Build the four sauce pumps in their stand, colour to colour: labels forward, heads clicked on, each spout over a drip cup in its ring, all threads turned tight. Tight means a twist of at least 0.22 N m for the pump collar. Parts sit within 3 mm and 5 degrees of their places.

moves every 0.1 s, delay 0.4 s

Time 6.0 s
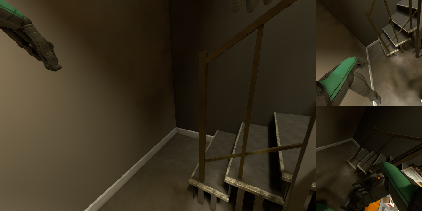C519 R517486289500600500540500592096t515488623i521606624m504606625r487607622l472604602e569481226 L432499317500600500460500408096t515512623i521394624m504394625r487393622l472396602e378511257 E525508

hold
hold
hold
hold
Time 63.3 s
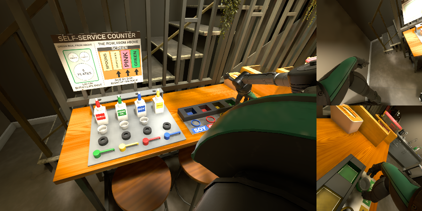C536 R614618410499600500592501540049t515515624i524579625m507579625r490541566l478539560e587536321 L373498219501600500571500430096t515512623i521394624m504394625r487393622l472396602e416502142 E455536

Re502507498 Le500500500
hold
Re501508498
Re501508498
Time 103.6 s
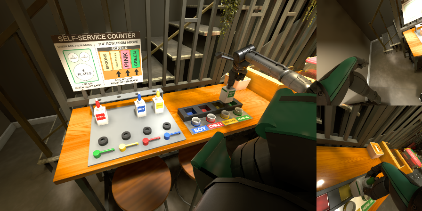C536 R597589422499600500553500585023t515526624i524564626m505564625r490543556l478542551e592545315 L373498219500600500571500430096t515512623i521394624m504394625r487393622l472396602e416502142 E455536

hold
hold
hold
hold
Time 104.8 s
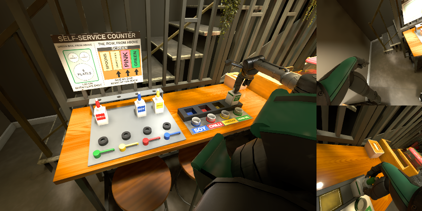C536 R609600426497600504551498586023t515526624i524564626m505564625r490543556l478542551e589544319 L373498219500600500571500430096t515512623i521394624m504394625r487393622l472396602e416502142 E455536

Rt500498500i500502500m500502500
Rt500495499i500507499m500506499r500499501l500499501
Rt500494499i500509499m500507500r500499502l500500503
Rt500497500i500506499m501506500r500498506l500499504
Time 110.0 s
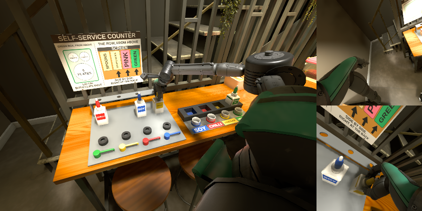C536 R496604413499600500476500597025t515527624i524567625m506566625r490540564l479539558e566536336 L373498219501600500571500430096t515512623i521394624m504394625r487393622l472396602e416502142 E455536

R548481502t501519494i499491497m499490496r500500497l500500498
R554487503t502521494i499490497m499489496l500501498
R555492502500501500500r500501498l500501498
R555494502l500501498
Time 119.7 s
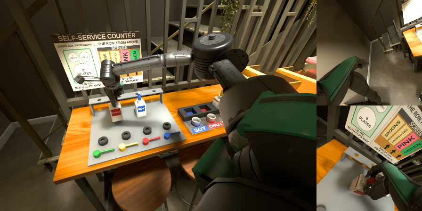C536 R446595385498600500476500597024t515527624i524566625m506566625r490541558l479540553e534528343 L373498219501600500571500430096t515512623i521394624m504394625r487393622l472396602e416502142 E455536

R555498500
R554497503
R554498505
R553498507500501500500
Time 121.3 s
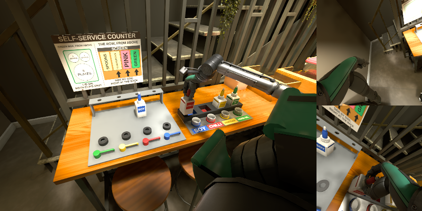C536 R537592398498600500477500597024t516527624i524566625m506566625r490543556l478541551e596550308 L373498219501600500571500430096t515512623i521394624m504394625r487393622l472396602e416502142 E455536

R525505510
R513504505
R504501502
hold
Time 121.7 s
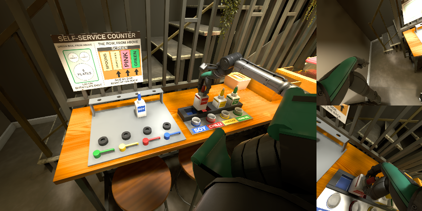C536 R557592408498600500477500597024t516527624i524566625m506566625r490543556l478541551e596552306 L373498219501600500571500430096t515512623i521394624m504394625r487393622l472396602e416502142 E455536

hold
R500501500500501500500
R500508499501501500500
R500515499502502499500
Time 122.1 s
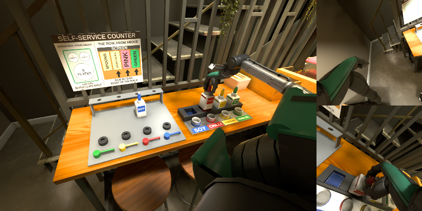C536 R564593411498600500477499597024t516527624i524566625m506566625r490543556l478541551e596551307 L373498219500600500571500430096t515512623i521394624m504394625r487393622l472396602e416502142 E455536

R500520499
R500521500t501515496i499493498m500492497e500505497
R500517500t500505499i500497499m500497499
R500511500t500499500i500501500m500501500
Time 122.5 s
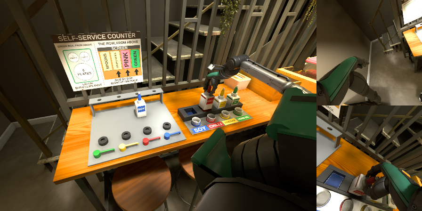C536 R564595411498600501478499598024t516527624i524566625m506566625r490543556l478541551e596551306 L373498219501600500571500430096t515512623i521394624m504394625r487393622l472396602e416502142 E455536

R500506499t500499500m500501500
Rt500499500i500502500m500502500
Rt500498500i500503500m500502500
Rt500495500i500506500m500507500r500499501l500499501
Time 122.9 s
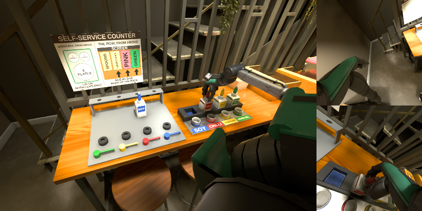C536 R564603411499600502479498598025t515527624i524566625m506566625r490543556l478541551e596553306 L373498219500600500571500430096t515512623i521394624m504394625r487393622l472396602e416502142 E455536

Rt500495500r500499502l501498503
R500499501i499503500r500498506l501498505
R500492501r500499504
R498483500t500499500i500501500
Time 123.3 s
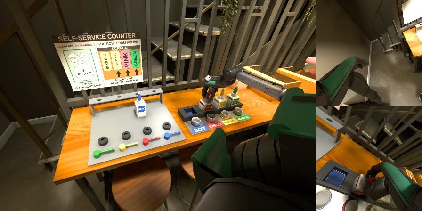C536 R564605411499600502479498598030t515524624i525570625m506569626r490543556l478541551e597553306 L373498219501600500571500430096t515512623i521394624m504394625r487393622l472396602e416502142 E455536

R485478502t500496500i500504500m500502499r500498503l500500502
R470478505r500498503
R456483507500499500500i500502500m500502500r500499503l500500502
R449490508t500499500r500500502l500500502
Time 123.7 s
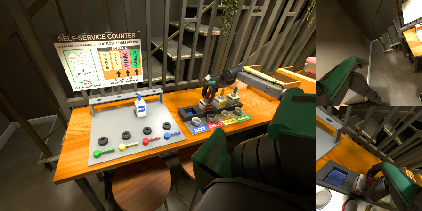C536 R564604411499600502479498598039t515520624i524574625m506575626r490541561l479539555e596553306 L373498219501600500571500430096t515512623i521394624m504394625r487393622l472396602e416502142 E455536

R445496509
R445498508r500501501
R445499505r500501501l501500501
R445499502500499500500
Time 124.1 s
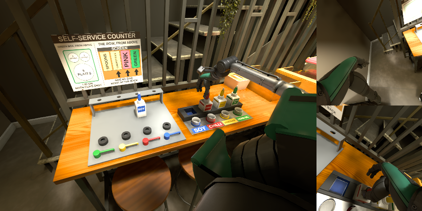C536 R553595412499600502479498598045t515516624i524577625m506577625r490539564l478539557e594549311 L373498219500600500571500430096t515512623i521394624m504394625r487393622l472396602e416502142 E455536

R444499499
R444499497
R445499494
R446499491e470486518
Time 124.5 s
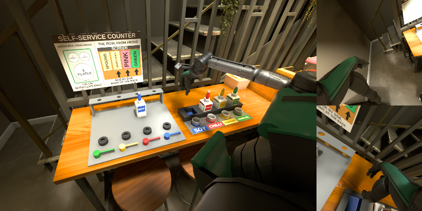C536 R529594415499600501479498598046t515516624i524577625m506577625r490540565l479539559e586542322 L373498219500600500571500430096t515512623i521394624m504394625r487393622l472396602e416502142 E455536

R446499488499499500500e468484517
R447498487
R449501486
R452502487
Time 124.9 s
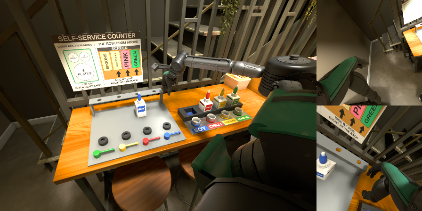C536 R505594414499600501478499597046t515516624i524577625m506577625r490540566l479539560e574537332 L373498219500600500571500430096t515512623i521394624m504394625r487393622l472396602e416502142 E455536

R464506490
R476507494
R488505497
hold
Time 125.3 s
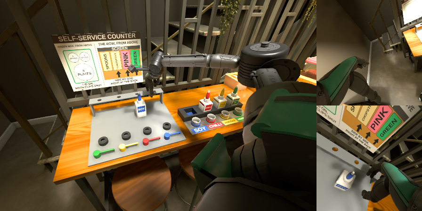C536 R482594408499600500477500597046t515516624i524577625m506577625r490540566l479539560e560531339 L373498219500600500571500430096t515512623i521394624m504394625r487393622l472396602e416502142 E455536

hold
hold
hold
hold
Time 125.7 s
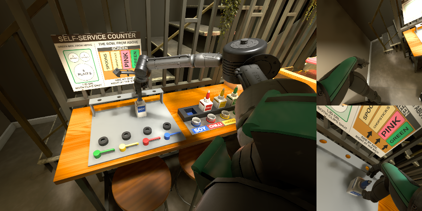C536 R471596405499600500477500597046t515516624i524577625m506577625r490540566l479539560e551530341 L373498219501600500571500430096t515512623i521394624m504394625r487393622l472396602e417502142 E455536

R500506500
R501512499e499500500
R501515499
R500513500500499500500t500503500i500498500m500497500
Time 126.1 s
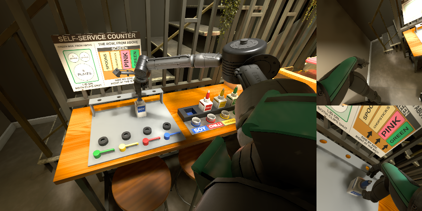C536 R471596405499600500477500597046t515516624i524577625m506577625r490540566l479539560e551530341 L373498219501600500571500430096t515512623i521394624m504394625r487393622l472396602e416502142 E455536

R500512500t500505500i500495500m500495500
R500509500t500505500m500495500
R500505500t500504500i500496500m500495500
Rt500504500i500496500m500495500
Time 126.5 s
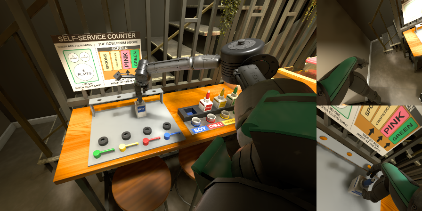C536 R471601405499600500477500597046t515516624i524577625m506577625r490540566l479539560e550531341 L373498219501600500571500430096t515512623i521394624m504394625r487393622l472396602e416502142 E455536

Rt500504500i500496500m500495500
Rt500504500i500496500m500495500
Rt500504500i500496500m500495500
Rt500499500i500496500m500499500
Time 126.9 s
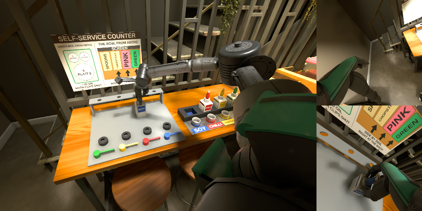C536 R471605405500600500476500597033t515522624i524571625m506570625r490540566l479539560e550532342 L373498219501600500571500430096t515512623i521394624m504394625r487393622l472396602e416502142 E455536

Ri500496500m500500499
Rt500504499i500499500m500497499
R500499500t501514497i499497499m500493498r500500498l500500498
R501495500t501515497i499497499r500500497l500500497
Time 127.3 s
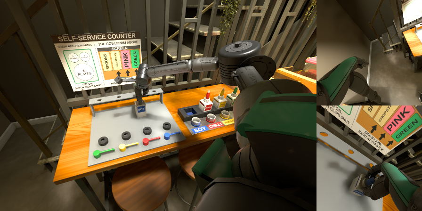C536 R471605405499600500476500597027t515524625i524567625m506567626r490540566l479539560e550532342 L373498219501600500571500430096t515512623i521394624m504394625r487393622l472396602e416502142 E455536

R503490500t501515496i499495498m499492497
R514484499t501515496i499493498m499491497r500500497l501500497
R527481498r500500497
R542482498500501501500t501517496i499492498m500490496l501501498
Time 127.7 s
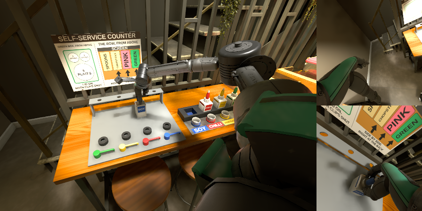C536 R471604405500600500476500597025t516526624i524566625m507566626r490540564l479539558e550532342 L373498219501600500571500430096t515512623i521394624m504394625r487393622l472396602e416502142 E455536

R552486498t501519495i499491498m500489496r500500497l500500498
R557490498t501521494i499491497m500488495l500500498
R556492498r500501497l500500498
R556494498l500501498
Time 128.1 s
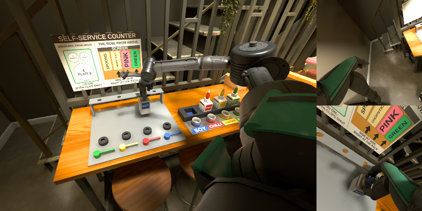C536 R479598405499600500476499597024t516526624i524566625m506566626r490540561l479539555e557532340 L373498219501600500571500430096t515512623i521394624m504394625r487393622l472396602e417502142 E455536

R556495498499501500500
R556497498r499501499l500501499e530523469
R556497498
R554499498
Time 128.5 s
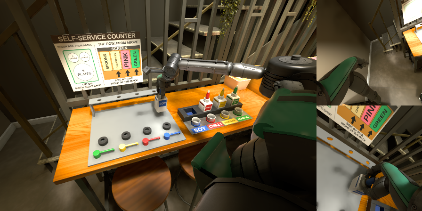C536 R503594404498600501477499597024t515526624i524565625m506565625r491540558l479540553e576537330 L373498219501600500571500430096t515512623i521394624m504394625r487393622l472396602e416502142 E455536

R550500498r500502499l500501499
R537503498
R523504499
R511503501
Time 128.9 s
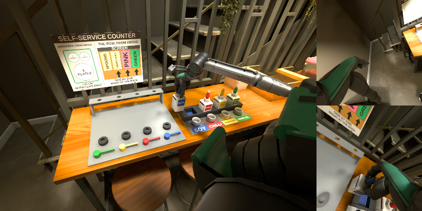C536 R527592403498600500478499597024t515526624i524565625m506565625r490541557l478541551e590546317 L373498219501600500571500430096t515512623i521394624m504394625r487393622l472396602e416502142 E455536

hold
hold
R499499499
R500500499500501499500
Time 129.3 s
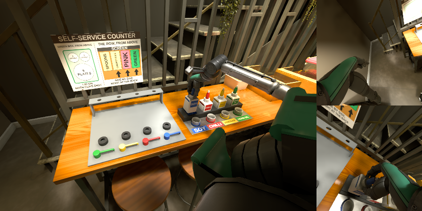C536 R541594403498600500478499597024t515526624i524565625m506565625r490543556l478542551e595551309 L373498219500600500571500430096t515512623i521394624m504394625r487393622l472396602e416502142 E455536

R499505500501502497500
R498511500502503496500
R498518500501502497500
R499524500t502516496i498494499m500491497
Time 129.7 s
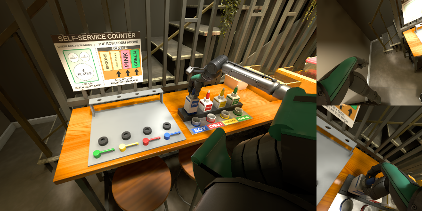C536 R542594403498600500478500598024t515526624i524565625m506565625r490543556l478542551e595551308 L373498219501600500571500430096t515512623i521394624m504394625r487393622l472396602e416502142 E455536

R500521500t501505499i499498500m500497499e500504499
R501514499t500499500i500501500m500501500e500504499
Rm500501500
R500501500t500499500i501502500m500502500
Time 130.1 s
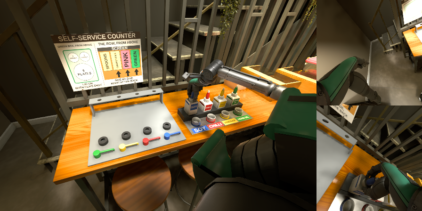C536 R541600403503600501481499598024t515526624i524565625m506565625r490543556l478542551e595550309 L373498219501600500571500430096t515512623i521394624m504394625r487393622l472396602e416502142 E455536

Rt500498500i500502500m500502500
Rt500495500i500506500m500507500r500499501l500499501
Rt500494500r500499502
Rt500494500i500504500r500498506l500499504
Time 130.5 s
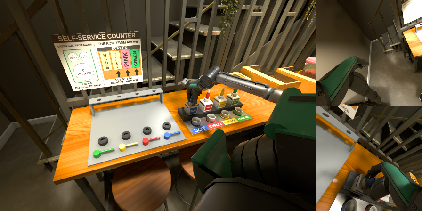C536 R541605403503600502481499598028t515524624i524567625m506568626r490543556l478542551e595551309 L373498219500600500571500430096t515512623i521394624m504394625r487393622l472396602e416502142 E455536

R500496500t500498500i500502500r500499504l501499503
R500488499t500501500l501499506
R495483499t500497500i499505500m500504499r500498503
R486482498t500495500i499507500m500506499r500498503l500499504
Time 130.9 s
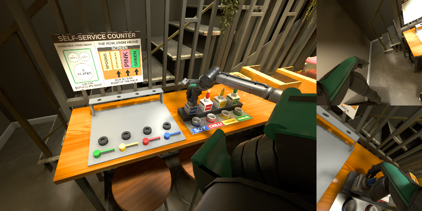C536 R541605403503600501481499598040t515518624i524573625m506574626r490542558l478541552e595551309 L373498219501600500571500430096t515512623i521394624m504394625r487393622l472396602e416502142 E455536

R473488496500499501500m500505500r500499503l500500502
R462501493r500500502
R457513489500499501500
R457518482500498501500r500501501
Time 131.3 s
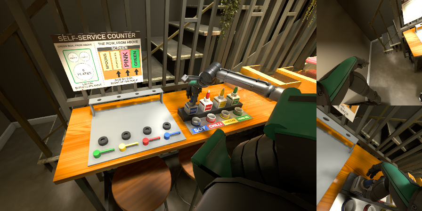C536 R540600403503600501481499598044t515517624i524576625m506577625r490540563l479539558e595550310 L373498219500600500571500430096t515512623i521394624m504394625r487393622l472396602e416502142 E455536

R461519474r500501501
R468519467499499501500
R474520464499499502500
R479523466
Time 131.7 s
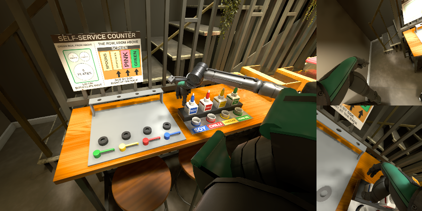C536 R524601399501600501479499598052t515513624i523580625m507580625r490539565l478539559e591547315 L373498219500600500571500430096t515512623i521394624m504394625r487393622l472396602e417502142 E455536

R485523474500499501500
R492521485
R497515494e496494506
Re498495503
